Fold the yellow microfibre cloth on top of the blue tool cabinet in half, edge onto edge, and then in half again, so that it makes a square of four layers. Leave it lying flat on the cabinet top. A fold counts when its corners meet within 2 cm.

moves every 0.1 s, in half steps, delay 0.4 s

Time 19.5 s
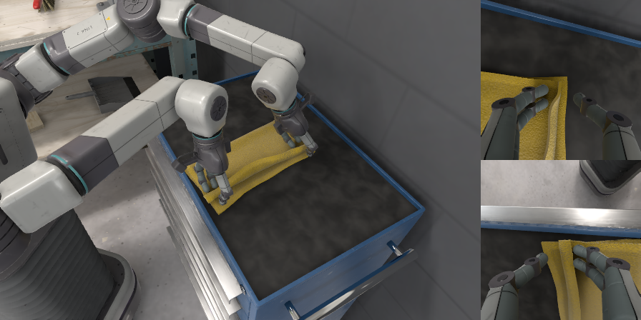C548 R488649364508599489444513582038t500472645i512527647m488527647e411594305 L542648401541590513556486418038t500528646i512473647m488473647e441586448

R486458468 L492476511507530509500
R487466464 L494482513507534511500
R487470464 L494484513507534511500
R486472466 L494486513505534509500
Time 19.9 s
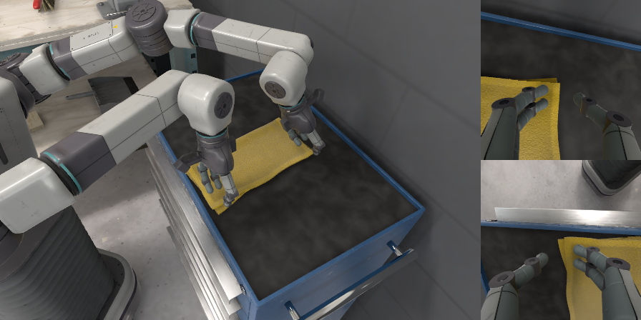C548 R490642358508599489444513582038t500472645i512527647m488527647e410590303 L544643399540591511552488416038t500528646i512473647m488473647e444593447

R487474464 L492486515505534509500
R485478464 L492490515505534509500
R485480462 L492490513505534509500
R485482460e491488475 L492492513503534508500
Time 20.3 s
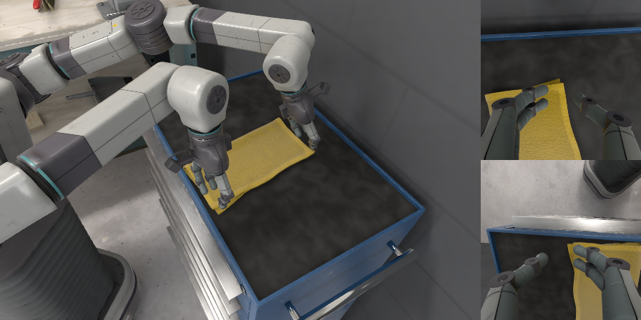C548 R488634351508599489444513582038t500472645i512527647m488527647e408586296 L543639401535593507531495405038t500528646i512473647m488473647e443593449

R487482460e493492477 L492494513503534506500
R485482460e493494475 L494496515503534506500
R485486462e495500475 L494498515503536506500
R485482460e491494475 L492494513501536506500
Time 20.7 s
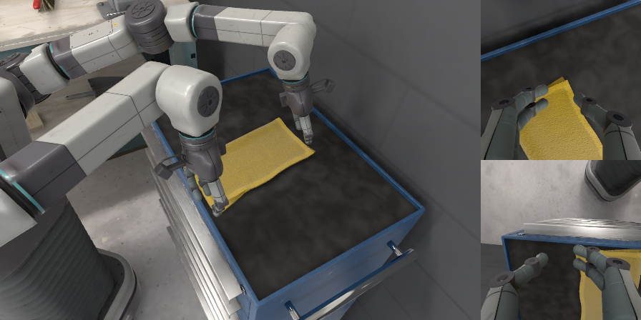C548 R485630343508599489444514582038t500472645i512527647m488527647e406584288 L542637405529596501506500400038t500528646i512473647m488473647e443593450

R483486457e493500473 L492500515501534506500
R483482457 L492496513499534504500
R483486457 L492500513499534504500
R484486455 L492502515499536504500
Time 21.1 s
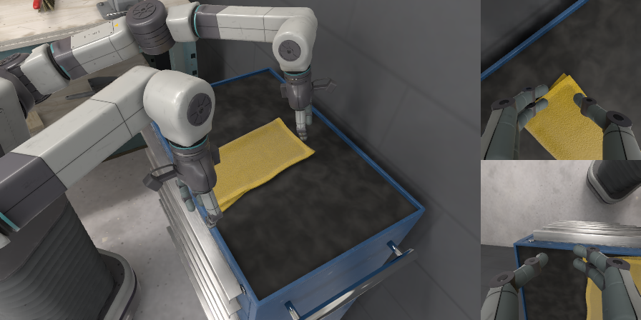C548 R483626335508599489444514582038t500472645i512527647m488527647e403581281 L542637408524597496479501402038t500528646i512473647m488473647e443594451

R484486454 L492504515499536504500
R484484452 L492504515500536502500
R484482452e483492476 L492504513498536502500
R482482449e481490475 L492506513498534502500
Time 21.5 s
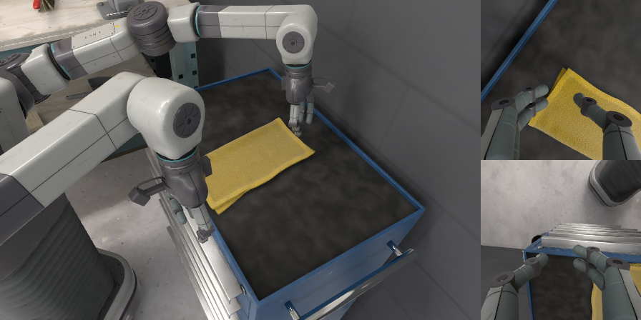C548 R480624326508599489445513582038t500472645i512527647m488527647e400580273 L541637411519598491454500411038t500528646i512473647m488473647e443596452

R481480447e484498472 L492508513498534502500
R481478445 L492510513498534502500
R480478449 L493512509496530501500
R484482455 L495514507498518500500
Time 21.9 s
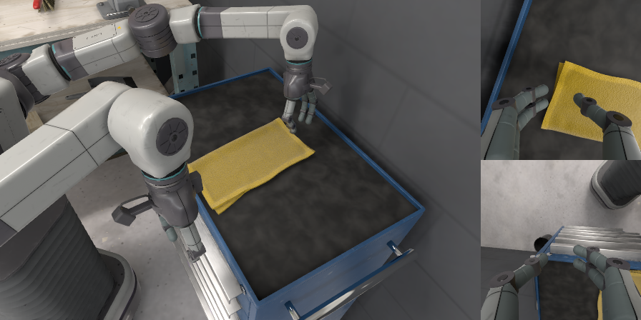C548 R477620315508599489444513582038t500472645i512527647m488527647e394579263 L540639415512598485429498429038t500528646i512473647m488473647e443599453

R489482464 L495510505
R491488479 L496502503500502500500
R493494493
L494496497
